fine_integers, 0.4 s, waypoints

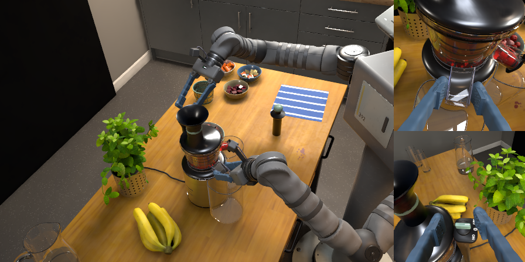R 691 -182 356, 72 41 -57, 49 -87 -1, 44. L 628 -9 198, 33 -69 -64, -90 -43 -1, 36. Camera 847 754 1119, -14 -72 -68, -96 27 -9
69127,-18188,35555,-25017,-6523,-13113,4380,62834,-857,19777,21134,-13425,9918,3581

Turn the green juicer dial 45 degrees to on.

69774,-18120,35746,-24980,-6516,-13230,4680,62852,-913,19806,21150,-13366,9926,2573
